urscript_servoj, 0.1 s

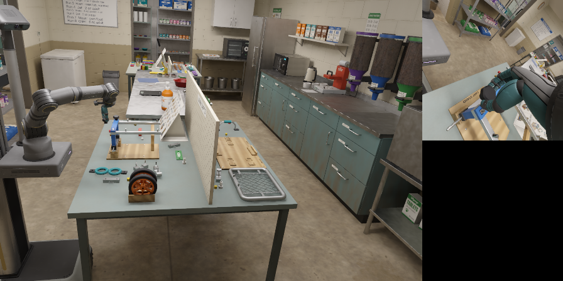R joints 63 47 97 101 -11 77 -76, 382 121 248, 0 0 -100, -34 94 0, 29, tips 12 17 104, 18 59 105, 4 58 105. Torso joints 582. Base. Camera 634 -1554 831, 19 90 -38, 98 -18 8
servoj([1.1023, 0.8223, 1.6933, 1.7567, -0.1912, 1.3425, -1.3186])
rq_move(164)
set_thumb([0.012, 0.017, 0.104])
set_index([0.018, 0.059, 0.105])
set_middle([0.004, 0.058, 0.105])
set_torso([0.582])
set_base([0.000, 0.000, 0.0000])

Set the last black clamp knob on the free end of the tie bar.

servoj([0.8812, 0.8811, 1.5391, 1.5727, -0.2528, 1.4157, -1.4060])
rq_move(211)
set_thumb([0.013, 0.029, 0.102])
set_index([0.017, 0.051, 0.104])
set_middle([0.004, 0.055, 0.104])
